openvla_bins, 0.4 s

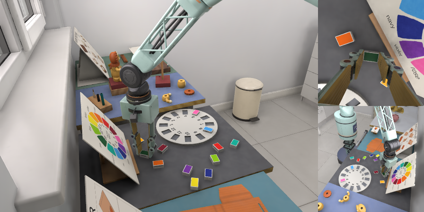R -58 179 955, 6 86 50, -93 -13 33, 40. Base. Camera 664, -6 -86 -50

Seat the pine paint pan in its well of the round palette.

135 103 118 129 147 139 47 128 128 128
